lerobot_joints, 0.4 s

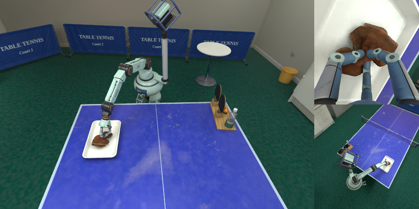R joints -8 59 57 -2 28 62, 743 105 53, 46 6 -89, 55 -80 23, 8, tips 0 -14 145, 10 2 143, -10 6 144. Torso joints 253. Base. Camera 1330 912 1178, -67 -37 -65, -50 86 3
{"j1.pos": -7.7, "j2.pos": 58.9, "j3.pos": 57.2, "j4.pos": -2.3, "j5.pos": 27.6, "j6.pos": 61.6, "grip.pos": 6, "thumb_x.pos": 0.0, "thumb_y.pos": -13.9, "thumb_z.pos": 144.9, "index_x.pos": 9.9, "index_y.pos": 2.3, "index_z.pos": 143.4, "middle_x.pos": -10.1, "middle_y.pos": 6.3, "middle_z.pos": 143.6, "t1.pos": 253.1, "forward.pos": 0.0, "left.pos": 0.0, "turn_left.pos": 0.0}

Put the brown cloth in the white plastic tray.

{"j1.pos": -7.7, "j2.pos": 58.8, "j3.pos": 57.3, "j4.pos": -2.2, "j5.pos": 27.5, "j6.pos": 61.4, "grip.pos": 84, "thumb_x.pos": 0.0, "thumb_y.pos": -66.6, "thumb_z.pos": 146.1, "index_x.pos": 58.0, "index_y.pos": 33.6, "index_z.pos": 146.3, "middle_x.pos": -58.4, "middle_y.pos": 33.4, "middle_z.pos": 146.5, "t1.pos": 253.1, "forward.pos": 0.0, "left.pos": 0.0, "turn_left.pos": 0.0}
